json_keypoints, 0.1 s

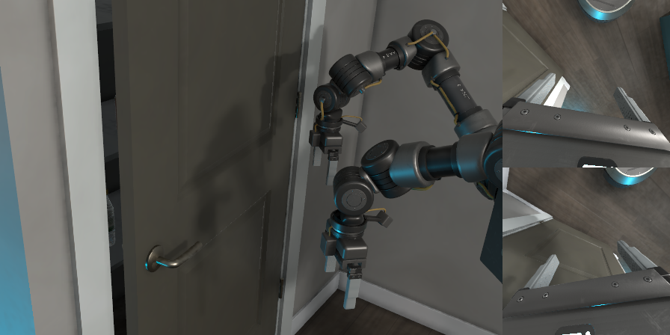R 426 -495 1036, 0 0 -100, 0 100 0, 110. L 525 -52 1001, 0 0 -100, 0 100 0, 110. Camera 909 836 1685, -19 -89 -42, -98 18 5
{"right": {"points": [426.0, -495.2, 1155.7, 426.0, -560.1, 1035.7, 425.9, -430.1, 1035.8]}, "left": {"points": [525.0, -52.2, 1121.4, 524.9, 12.9, 1001.4, 525.0, -117.1, 1001.3]}}

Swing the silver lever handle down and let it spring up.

{"right": {"points": [417.3, -505.6, 1149.2, 428.7, -571.0, 1029.9, 423.0, -441.1, 1029.0]}, "left": {"points": [524.6, -52.0, 1121.2, 524.5, 13.1, 1001.2, 524.6, -116.9, 1001.2]}}
